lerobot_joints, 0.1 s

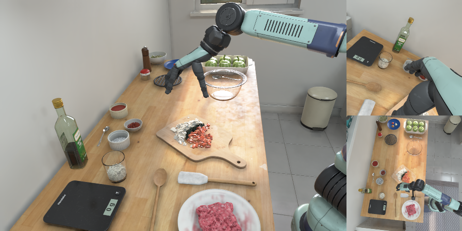R joints -33 -2 -56 85 21 63 -19, 479 -109 1204, 4 19 -98, 100 -8 3, 96, tips 15 -12 123, 21 106 124, 4 106 125, -13 107 122, -28 104 102. Camera 348 559 1556, 22 -81 -54, -97 -22 -6
{"j1.pos": -33.5, "j2.pos": -2.0, "j3.pos": -56.3, "j4.pos": 84.9, "j5.pos": 21.2, "j6.pos": 63.0, "j7.pos": -19.3, "grip.pos": 100, "thumb_x.pos": 14.9, "thumb_y.pos": -12.0, "thumb_z.pos": 123.1, "index_x.pos": 21.1, "index_y.pos": 105.7, "index_z.pos": 124.2, "middle_x.pos": 4.0, "middle_y.pos": 106.3, "middle_z.pos": 125.3, "ring_x.pos": -12.5, "ring_y.pos": 106.7, "ring_z.pos": 121.6, "little_x.pos": -28.1, "little_y.pos": 104.4, "little_z.pos": 102.2}

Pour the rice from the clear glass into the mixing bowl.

{"j1.pos": -24.5, "j2.pos": 10.8, "j3.pos": -59.0, "j4.pos": 86.2, "j5.pos": 47.4, "j6.pos": 61.4, "j7.pos": -28.8, "grip.pos": 100, "thumb_x.pos": 14.9, "thumb_y.pos": -12.0, "thumb_z.pos": 123.1, "index_x.pos": 21.1, "index_y.pos": 105.6, "index_z.pos": 124.3, "middle_x.pos": 3.9, "middle_y.pos": 106.3, "middle_z.pos": 125.3, "ring_x.pos": -12.6, "ring_y.pos": 106.7, "ring_z.pos": 121.6, "little_x.pos": -28.2, "little_y.pos": 104.3, "little_z.pos": 102.2}
